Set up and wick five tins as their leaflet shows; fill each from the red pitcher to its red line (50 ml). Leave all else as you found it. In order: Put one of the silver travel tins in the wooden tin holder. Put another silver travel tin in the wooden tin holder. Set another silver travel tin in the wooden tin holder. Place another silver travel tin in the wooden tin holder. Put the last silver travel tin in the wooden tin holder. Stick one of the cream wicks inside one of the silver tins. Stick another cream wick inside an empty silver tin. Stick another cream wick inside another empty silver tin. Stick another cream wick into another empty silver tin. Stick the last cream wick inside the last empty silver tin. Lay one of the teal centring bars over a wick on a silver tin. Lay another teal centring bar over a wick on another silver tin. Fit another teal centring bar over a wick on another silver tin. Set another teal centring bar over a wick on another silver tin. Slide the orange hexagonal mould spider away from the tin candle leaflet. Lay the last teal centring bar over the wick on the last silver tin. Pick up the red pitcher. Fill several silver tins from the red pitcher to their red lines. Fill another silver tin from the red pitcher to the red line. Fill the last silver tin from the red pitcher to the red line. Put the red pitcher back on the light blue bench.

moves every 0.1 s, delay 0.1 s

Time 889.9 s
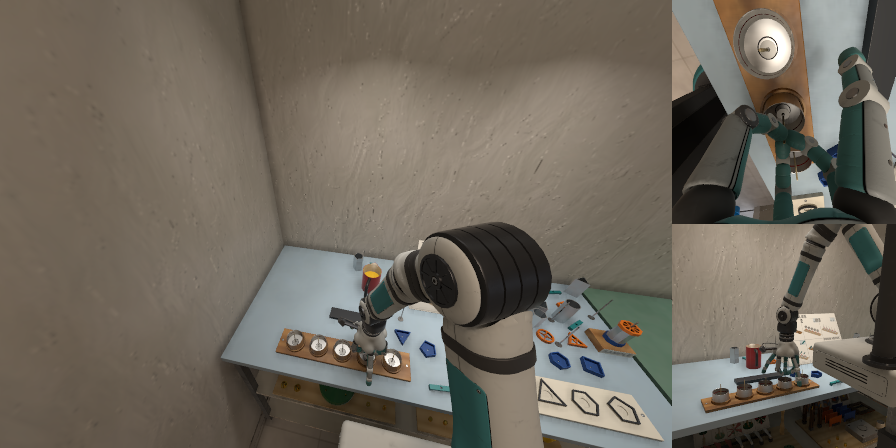C537 R527703338502600502598498521000t500493631i592470644m505505632r495505632l411471645e539550290

R501503499
R501503499
R501503499
hold
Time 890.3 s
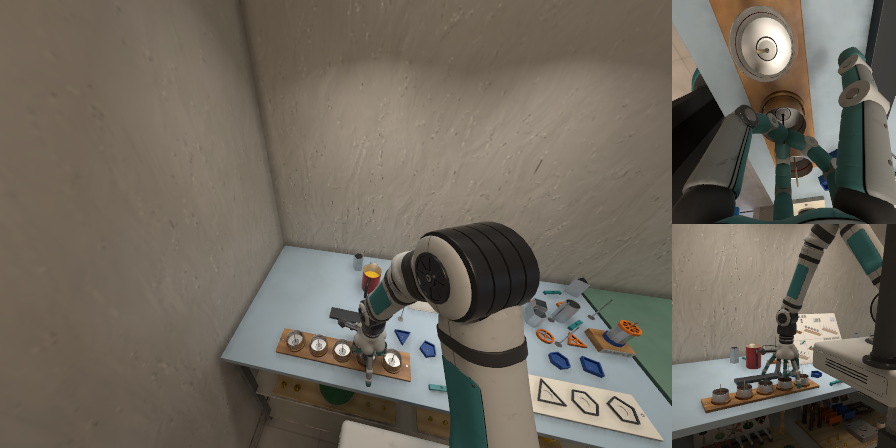C537 R527704338502600502598498521000t500493631i592470644m505505632r494505632l411471645e538551292

R501501499
R501499499
R501497499
R501496499
R501496498
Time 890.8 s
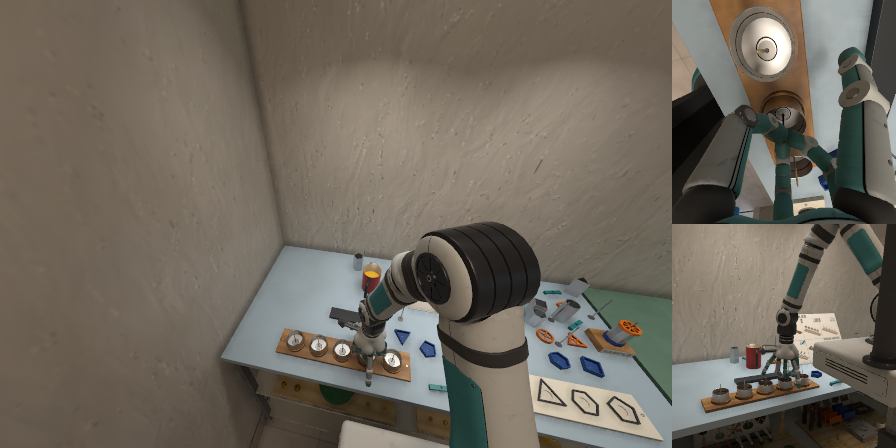C537 R527704338502600502598498521000t500493631i592470644m505505632r494505632l411471645e538551292

hold
hold
hold
hold
R501501499
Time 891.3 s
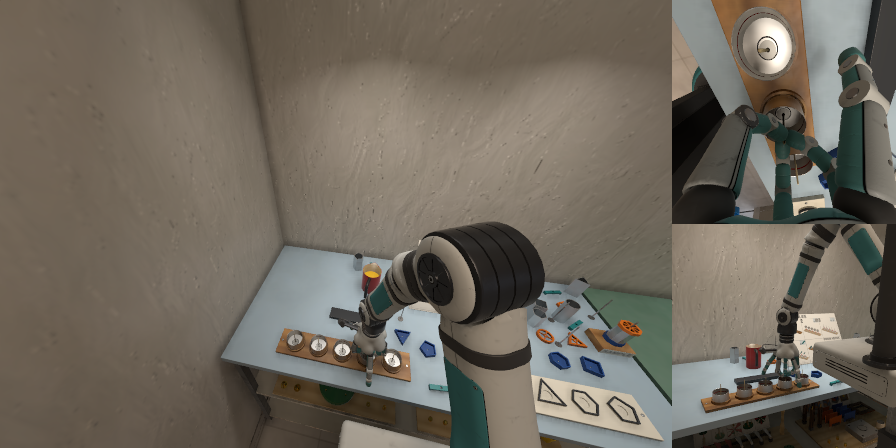C537 R527703338502600502598498521000t500493631i592470644m505505632r494505632l411471645e539550291

R501502499
hold
hold
hold
